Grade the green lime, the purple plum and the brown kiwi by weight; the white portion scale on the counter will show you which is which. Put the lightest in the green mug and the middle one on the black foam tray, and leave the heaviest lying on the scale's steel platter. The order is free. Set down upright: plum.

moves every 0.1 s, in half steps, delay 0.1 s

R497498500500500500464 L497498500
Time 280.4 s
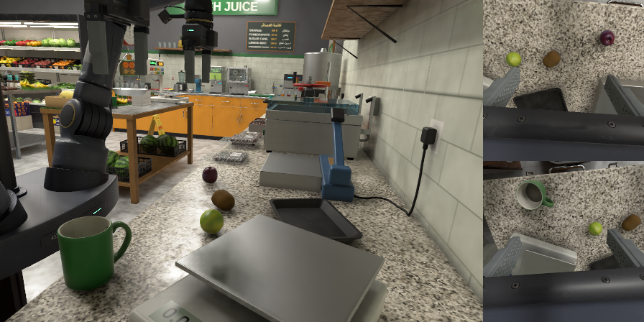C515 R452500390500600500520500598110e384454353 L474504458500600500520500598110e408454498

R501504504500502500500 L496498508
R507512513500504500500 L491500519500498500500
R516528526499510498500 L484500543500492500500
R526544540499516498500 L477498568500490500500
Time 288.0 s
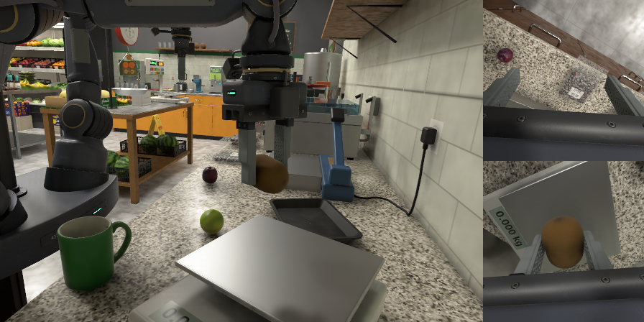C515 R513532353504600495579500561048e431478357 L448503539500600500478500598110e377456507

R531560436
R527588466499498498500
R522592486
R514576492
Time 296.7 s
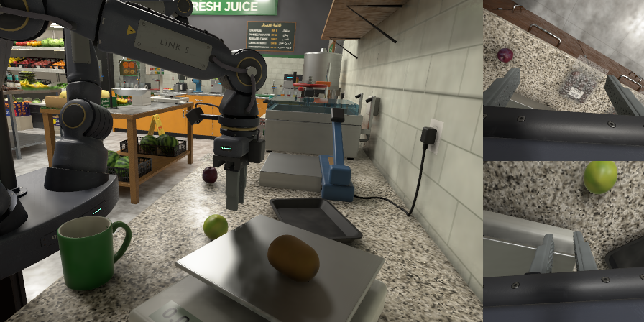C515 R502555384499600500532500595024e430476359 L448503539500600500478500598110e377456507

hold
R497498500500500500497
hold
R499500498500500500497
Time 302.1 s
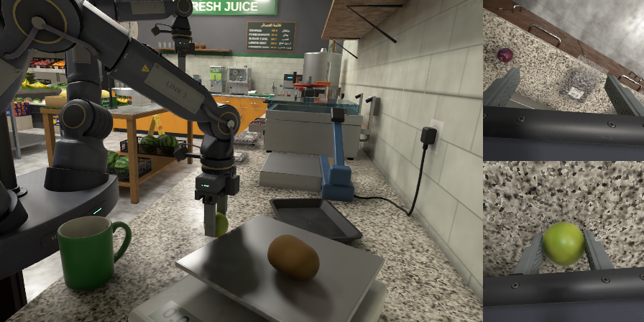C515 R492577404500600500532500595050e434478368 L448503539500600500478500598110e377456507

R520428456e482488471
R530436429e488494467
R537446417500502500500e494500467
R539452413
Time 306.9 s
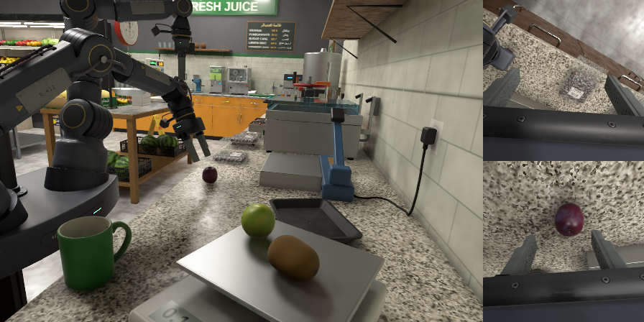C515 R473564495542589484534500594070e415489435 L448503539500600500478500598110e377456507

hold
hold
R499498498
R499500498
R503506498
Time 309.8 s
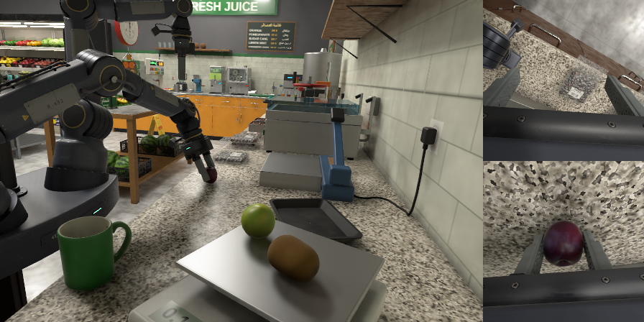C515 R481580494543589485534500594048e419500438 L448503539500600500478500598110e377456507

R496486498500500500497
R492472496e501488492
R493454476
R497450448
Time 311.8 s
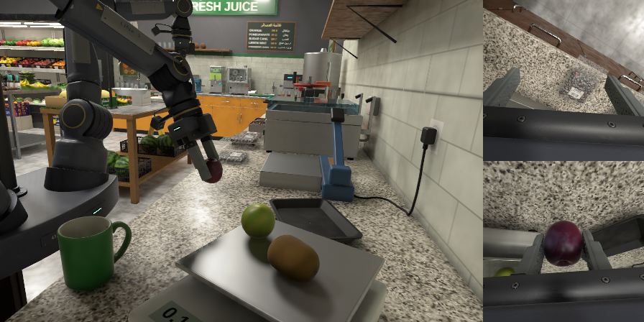C515 R489550410542589484536499593047e411459377 L448503539500600500478500598110e378456507

R511470391500502500500
R512470393500502500500
R512470390
R510470390500502500500
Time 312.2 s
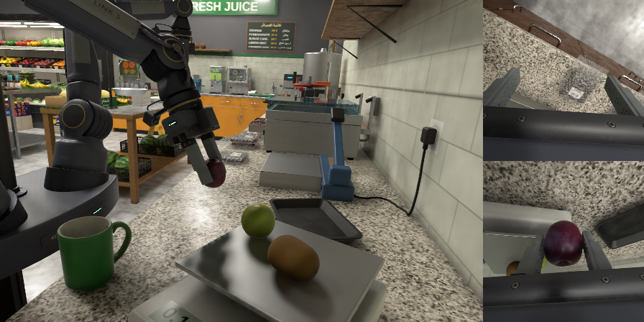C515 R492544388542589483537500593047e405457365 L448503539500600500478500598110e378456507

R509470393
R511470389500502500500
R514478392497502500500
R515492394
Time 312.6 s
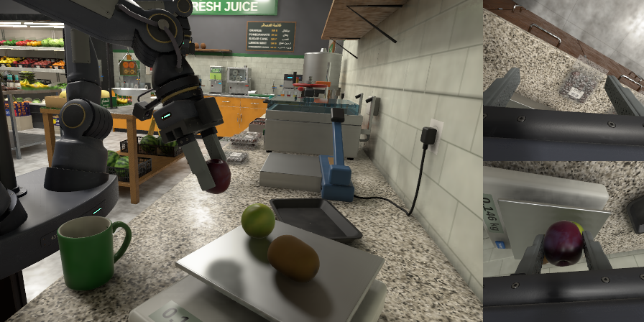C515 R495538365542589483538499592047e400457356 L448503539500600500478500598110e378456507

R518528416500502500500
R523562439
R521576468
R517570486
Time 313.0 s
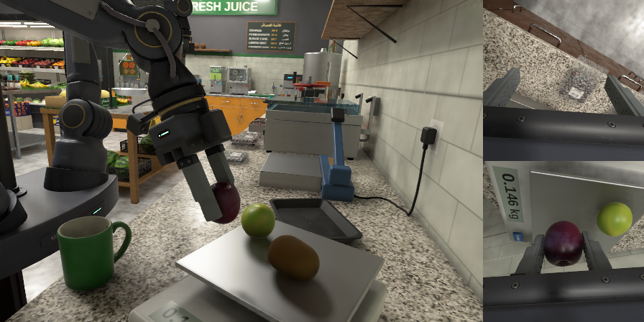C515 R499543347541589482539500592047e403460351 L448503539500600500478500598110e378456507

R508548497
R500526500499500498507
R497510500
hold
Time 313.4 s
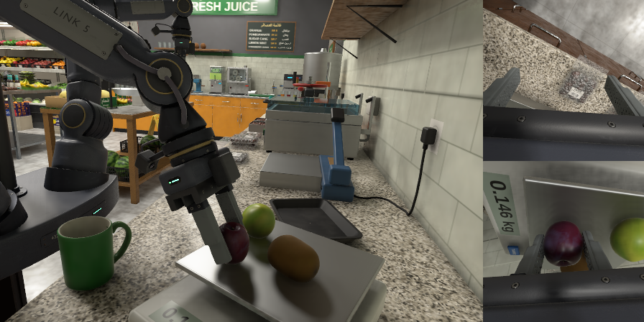C515 R502555344542589482540500592047e410463351 L448503539500600500478500598110e377456507

hold
R497500500500500500511
hold
hold
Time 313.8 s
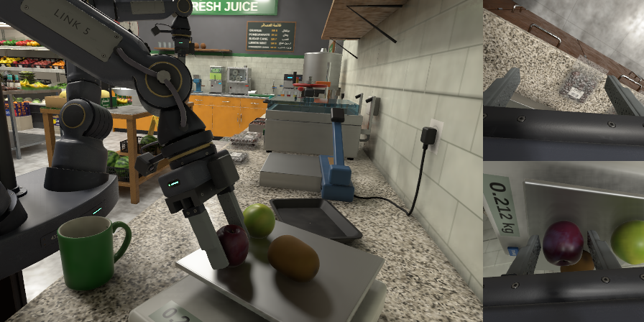C515 R502555345542589482539500592065e410463351 L448503539500600500478500598110e378456507

hold
R497498500502500499497
R497496500502500499496
hold
hold
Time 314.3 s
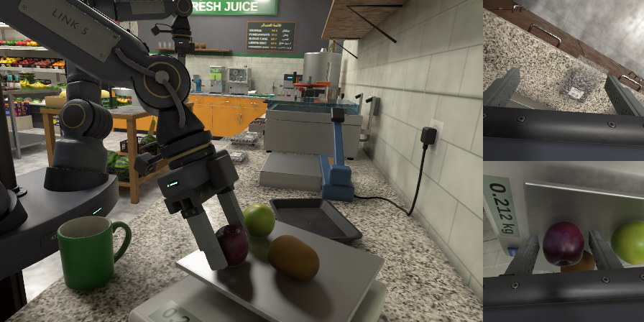C515 R502555345542589482539500592060e410463351 L448503539500600500478500598110e378456507

R498498501500500500497
hold
R497498500500500500497
hold
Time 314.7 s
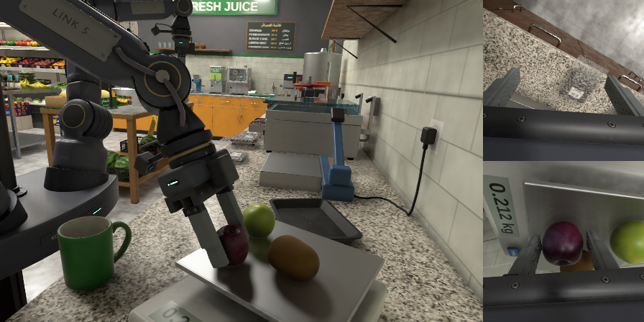C515 R502555345542589482539500592054e410463351 L448503539500600500478500598110e378456507

R497498500500500500497
hold
R497500500500500500497
hold
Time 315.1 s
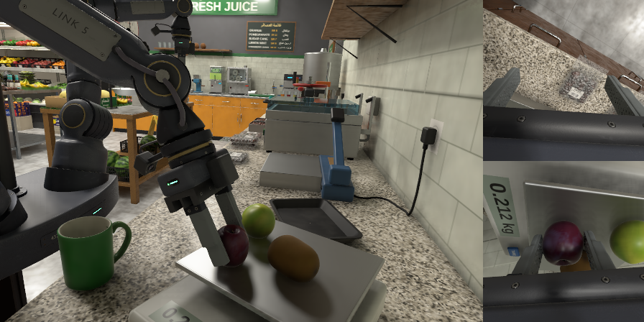C515 R502555345542589482539500592049e409463351 L448503539500600500478500598110e378456507

R499500498500500500497
hold
hold
hold
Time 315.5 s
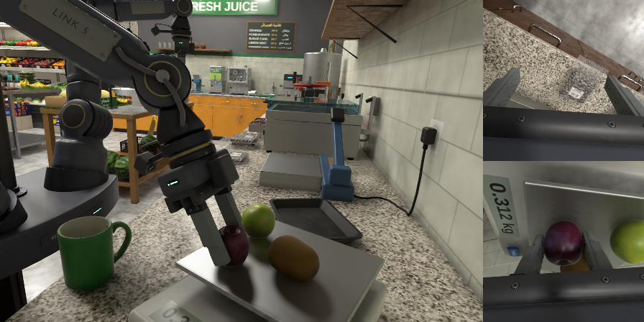C515 R502555345542589482539500592048e410463351 L448503539500600500478500598110e378456507

R497498500500500500497
hold
hold
R496486501
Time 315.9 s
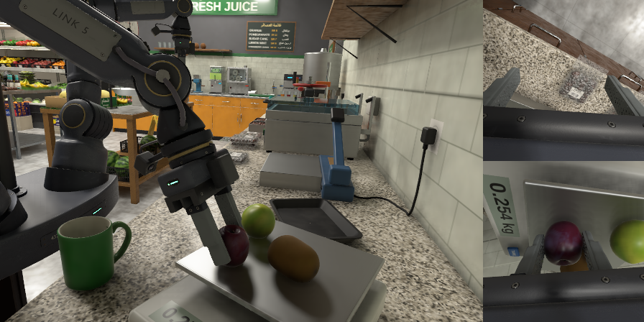C515 R502555345542589482539500592047e410463351 L448503539500600500478500598110e378456507

R492470503500498500500
R485440506500496500500
R479416508500492500500
R477398512500490500500
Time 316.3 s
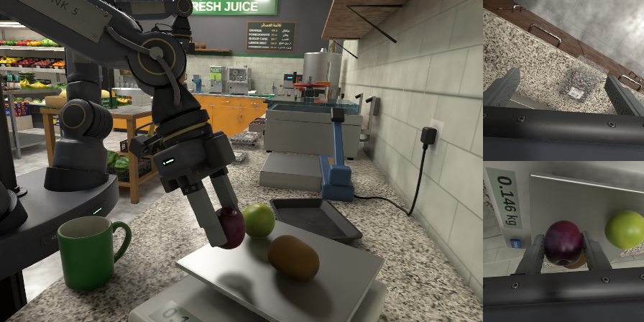C515 R500546346542589483538500593046e406461351 L448503539500600500478500598110e378456507

R478392514500490500500
R488396531500486500500
R503416552500482500500
R525460573500480500500
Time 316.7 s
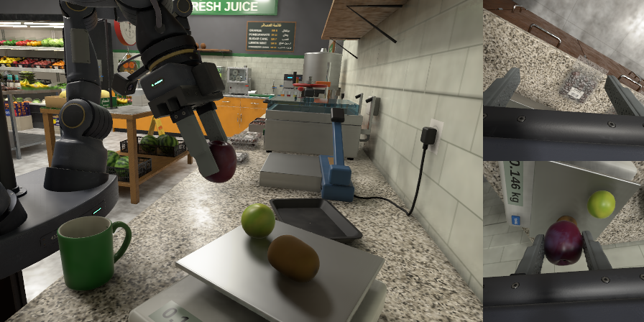C515 R497525351543589487529500596046e395457351 L448503539500600500478500598110e378456507

R545512583500480500500e551514510
R557544587500480500500
R557556580500482500500
R555558581502484499500
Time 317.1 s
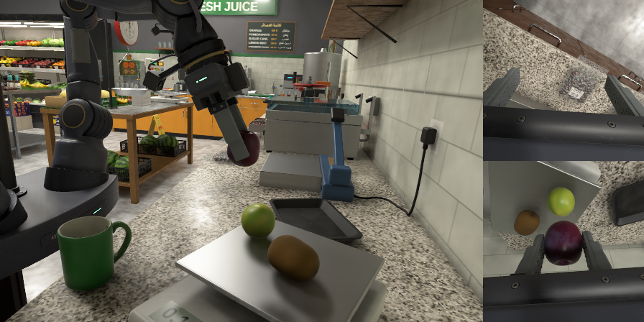C515 R507528368544589493514500599046e404460353 L448503539500600500478500598110e378456507

R554558579500484497500
R553558578500484497500
R553558578500484500500
R554556579500484500500
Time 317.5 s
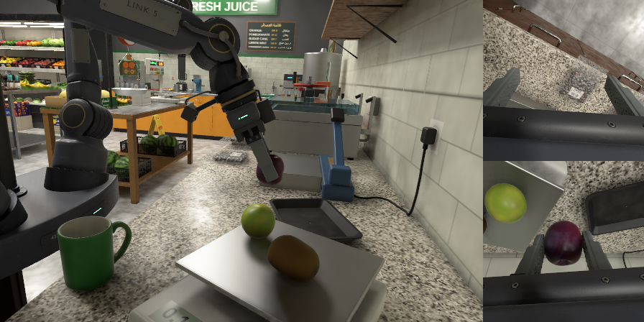C515 R519541385545589499503500600046e419466360 L448503539500600500478500598110e377456507

R555558581502484499500
R555556576500484497500
R555558576499482498500
R554558579500482500500
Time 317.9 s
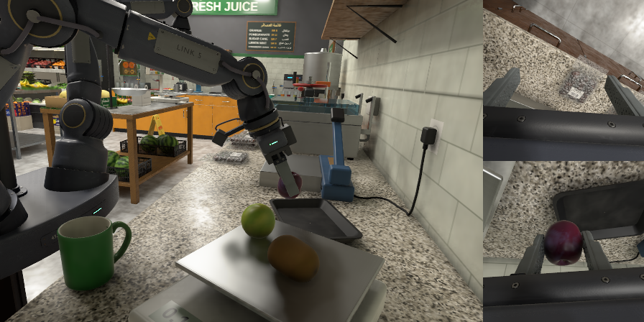C515 R531554402545589504491500600046e434477369 L448503539500600500478500598110e377456507

R553556578502484499500
R556558578502484499500
R552558573500486497500
R542562551500490497500
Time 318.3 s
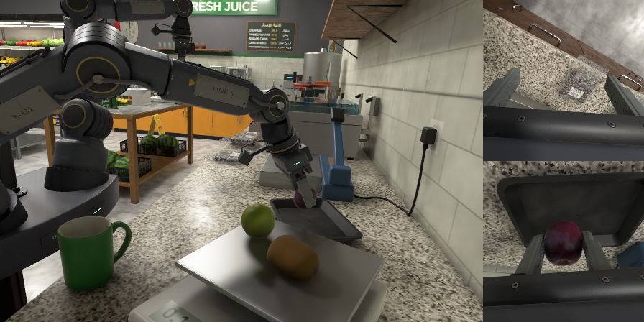C515 R543566419544589510479500598046e446495380 L448503539500600500478500598110e377456507

R528560529502494499500
R514544510
R506526501499500498506
R500510497499500498500
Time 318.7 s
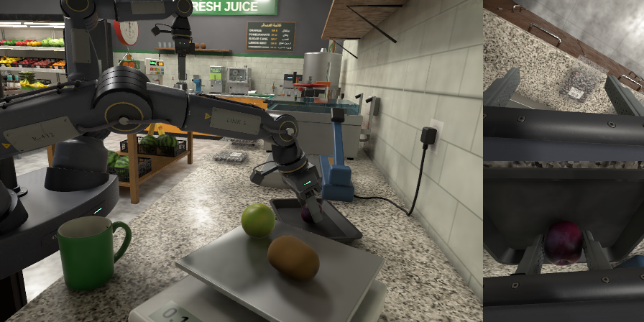C515 R549578425543589512475500597046e452510388 L448503539500600500478500598110e377456507

hold
hold
hold
hold
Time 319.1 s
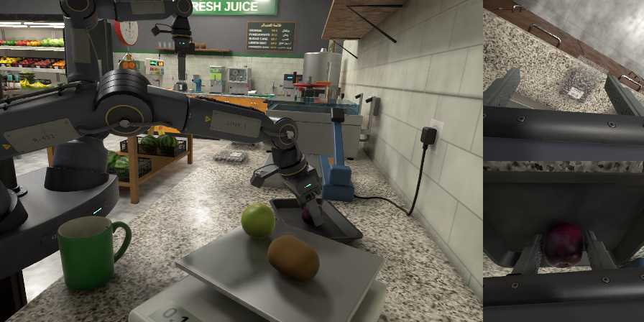C515 R549579425544589511475500597052e452511389 L448503539500600500478500598110e377456507

R496496498500500500511
hold
hold
R497498500
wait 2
R490486497
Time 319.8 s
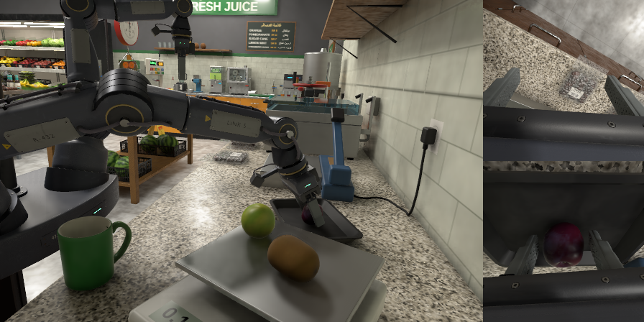C515 R549579425544589511475500597063e452511389 L448503539500600500478500598110e377456507

R484470494501502502500
R470444489500504503500
R458424486497504507500
R450412474497506510500
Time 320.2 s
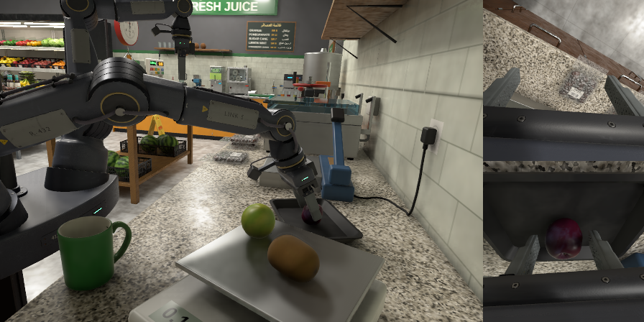C515 R546573424543590511476500597063e450505386 L448503539500600500478500598110e377456507

R444410459498510511500
R441418439499512516500e467438454
R441430421498512518505
R445448406498514521500
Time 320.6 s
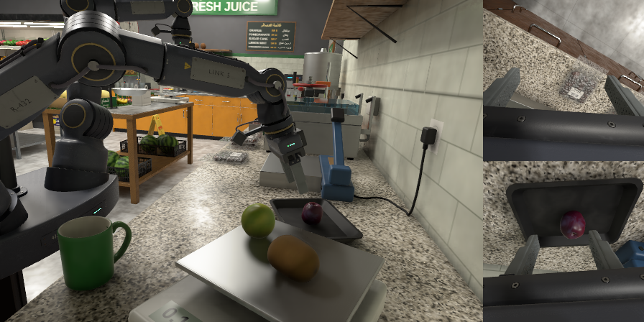C515 R535555416536593507482500598063e443489380 L448503539500600500478500598110e377456507

R448460397496516522500
R452470395496516522500
R451472390499516523500
R452472392499516523500
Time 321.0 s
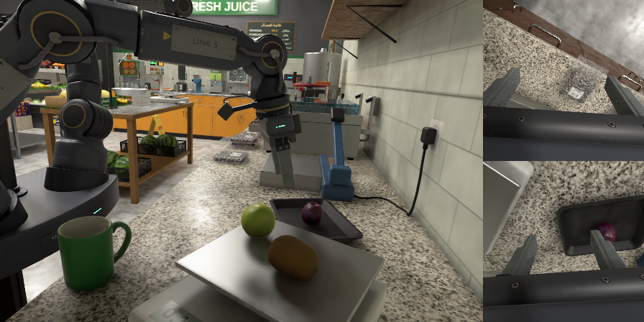C515 R524546396523597501493500600068e437482369 L448503539500600500478500598110e377456507

R453472393501516522500
R456472401500514520500
R459476409501514519500
R471482435500510514500
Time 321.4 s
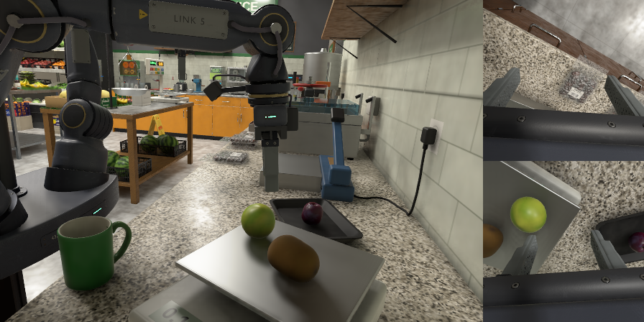C515 R515540374507600500504500600068e433479360 L448503539500600500478500598110e377456507

R479490461500506510500
R489494481
hold
hold
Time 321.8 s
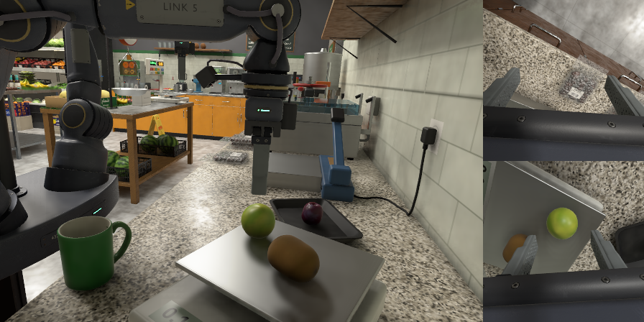C515 R511538365500600500509500600068e433479357 L448503539500600500478500598110e377456507

hold
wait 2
R497506500
R497516500500500500497
R499534498
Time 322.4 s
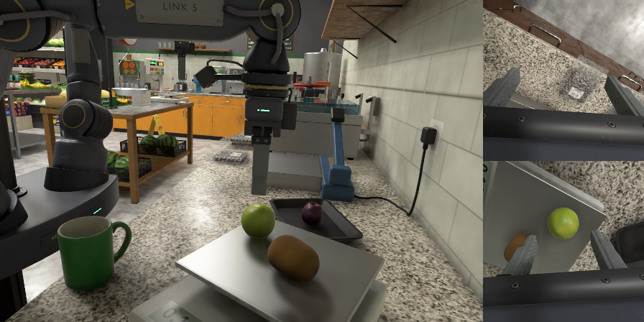C515 R511538364500600500509500600068e433479357 L448503539500600500478500598110e377456507

R499548498
R499556498
R499550498502500499497
R497540500
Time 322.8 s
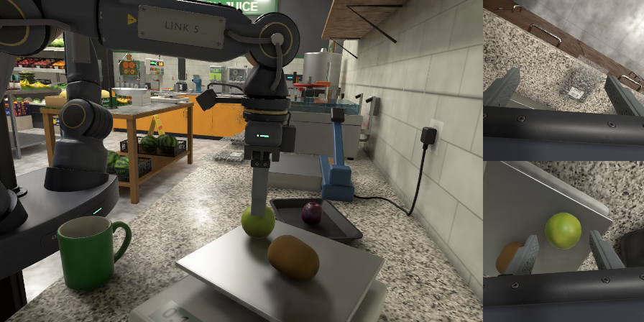C515 R511547364500600500509500600065e433481356 L448503539500600500478500598110e377456507

R497524500499500498497
R497510500499500498500e503506493
hold
hold
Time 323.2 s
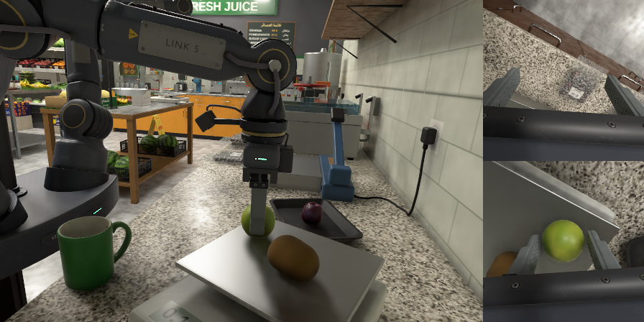C515 R511554364500600500509500600059e434482355 L448503539500600500478500598110e377456507

R499496498500500500497
R499496498500500500496
R497498500500500500497
hold
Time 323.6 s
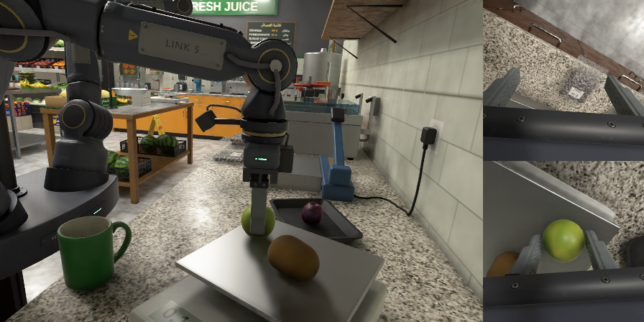C515 R511553364500600500509500600055e434482354 L448503539500600500478500598110e377456507

R497498500500500500497
hold
hold
R497498500500500500497
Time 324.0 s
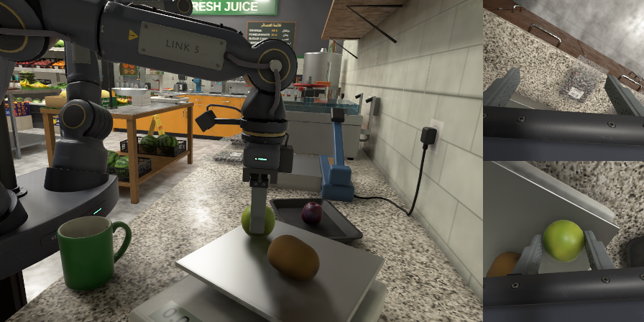C515 R511553364500600500509500600052e434482354 L448503539500600500478500598110e377456507

hold
hold
R499486498
R494472499
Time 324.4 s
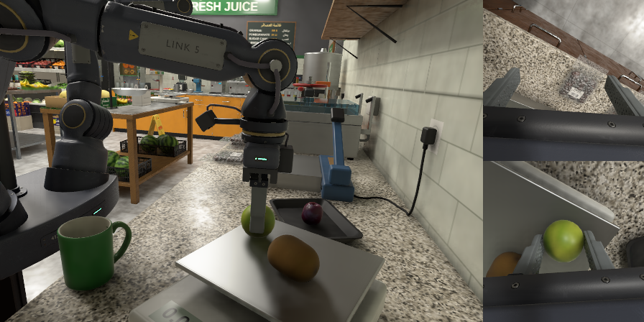C515 R511553364500600500509500600050e434482354 L448503539500600500478500598110e377456507

R467462502
R435462502
R405474502
R391490502
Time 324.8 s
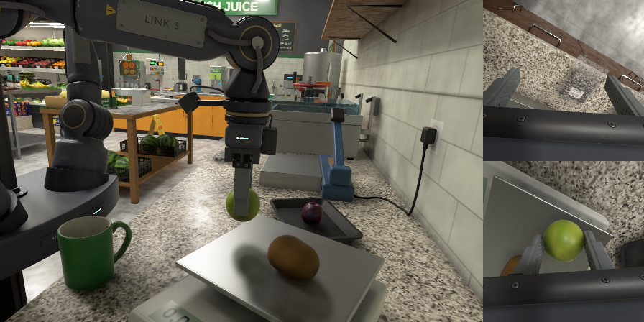C515 R502546365500600500509500600050e428476353 L448503539500600500478500598110e377456507

R384496502
R381498502
R381498502
R381498502
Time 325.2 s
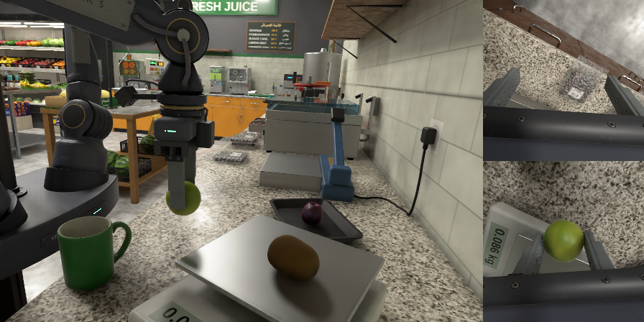C515 R478546365500600500509500600050e408464349 L448503539500600500478500598110e378456507

R384498502
R385498504
R392498504
R404498503
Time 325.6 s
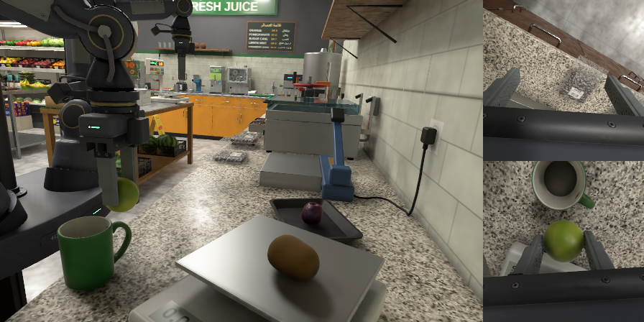C515 R454546366500600500510500600050e387456348 L448503539500600500478500598110e378456507

R427498501
R457498501
R480498500
hold
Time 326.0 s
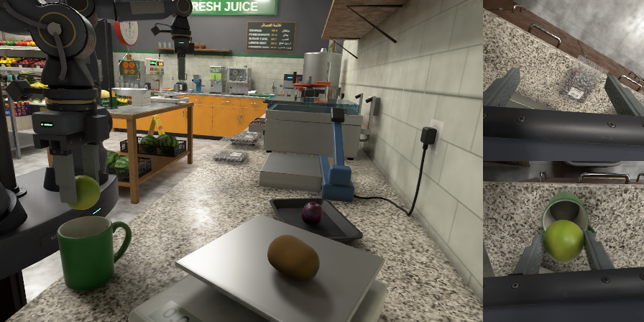C515 R441546366500600500510500600050e373454348 L448503539500600500478500598110e378456507

hold
hold
hold
R498500501
hold
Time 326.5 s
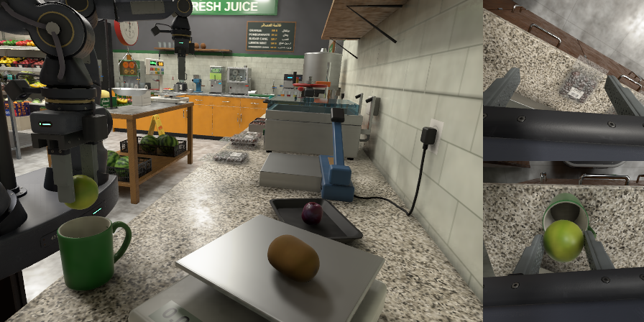C515 R441545366500600500510500600050e372454349 L448503539500600500478500598110e378456507

hold
R499500498
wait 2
R500508500
R500518503
R500534503
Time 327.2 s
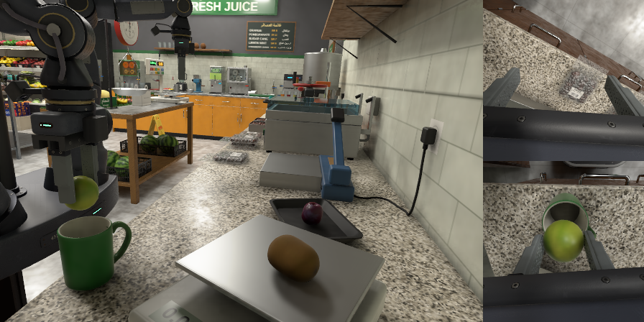C515 R441546366500600500509500600050e373454348 L448503539500600500478500598110e378456507

R500546503
R500550500
R500542500
R498528501
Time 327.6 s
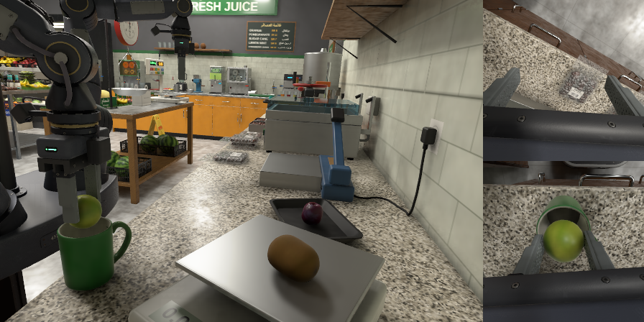C515 R441555367500600500510500600050e378455348 L448503539500600500478500598110e378456507

R497516500502500499510
hold
hold
hold
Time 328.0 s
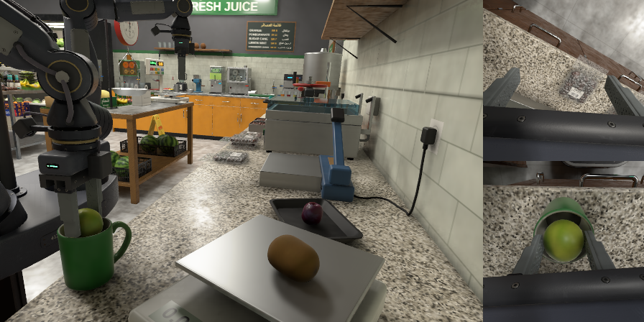C515 R441560367500600501510499600059e381455347 L448503539500600500478500598110e378456507

hold
hold
R500488500
R500470500
R497444500
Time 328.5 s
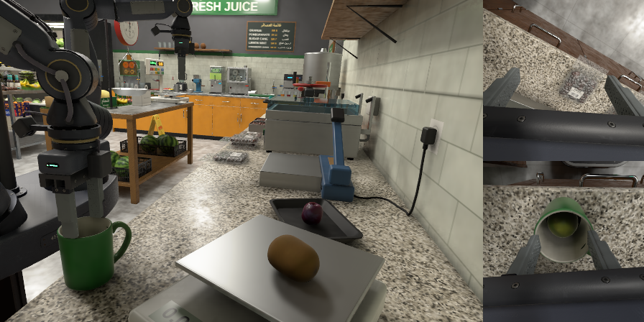C515 R441559367500600501510499600060e380455348 L448503539500600500478500598110e378456507

R497420500499500498540
R497400500500500500540
R498394501500500500540
R500398500500500500540
